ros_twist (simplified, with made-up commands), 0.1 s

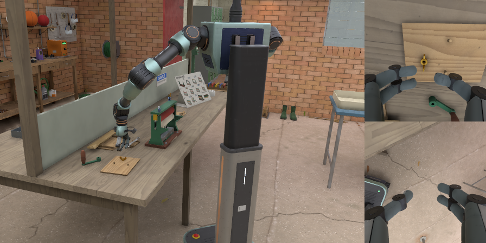R 636 -319 320, 13 -22 -97, 47 -84 26, 42, tips 0 -30 145, 12 29 146, -12 28 146. L 217 559 75, 0 0 -100, -82 57 0, 26, tips 0 22 130, 12 -21 130, -12 -21 130. Base. Camera -1497 851 800, 89 -33 -31, -34 -94 3

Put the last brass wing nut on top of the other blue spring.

right_twist: {linear: {x: 0.000, y: 0.000, z: 0.000}, angular: {x: 0.00, y: 0.00, z: 0.00}}
right_gripper: {position: 0.042}
right_thumb: {thumb_x: 0.000, thumb_y: 0.000, thumb_z: 0.000}
right_index: {index_x: 0.000, index_y: 0.000, index_z: 0.000}
right_middle: {middle_x: 0.000, middle_y: 0.000, middle_z: 0.000}
left_twist: {linear: {x: -0.003, y: 0.003, z: -0.135}, angular: {x: 0.00, y: 0.00, z: 0.00}}
left_gripper: {position: 0.027}
left_thumb: {thumb_x: 0.000, thumb_y: 0.000, thumb_z: 0.000}
left_index: {index_x: 0.000, index_y: 0.000, index_z: 0.000}
left_middle: {middle_x: 0.000, middle_y: 0.000, middle_z: 0.000}
cmd_vel: {linear: {x: 0.000, y: 0.000}, angular: {z: 0.00}}
